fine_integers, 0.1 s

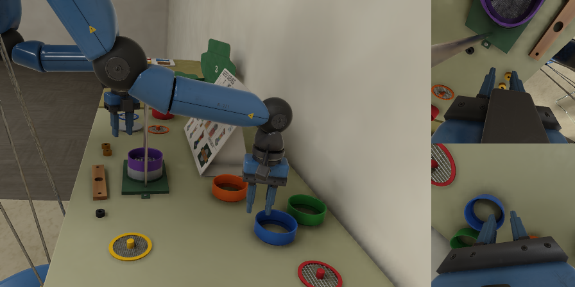R 545 -374 71, 0 0 -100, -87 50 0, 32. L 340 97 97, 0 0 -100, -99 -16 0, 34. Base. Camera 104 -940 513, 44 81 -38, 89 -44 9
54455,-37366,7056,15726,-27168,-34,3225,34021,9660,9666,23854,-20363,-1,3378,0,0,0

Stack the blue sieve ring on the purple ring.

54468,-37340,7038,15692,-27179,-11,3225,37856,12480,8239,23495,-20776,-5,3377,2,-2,-1
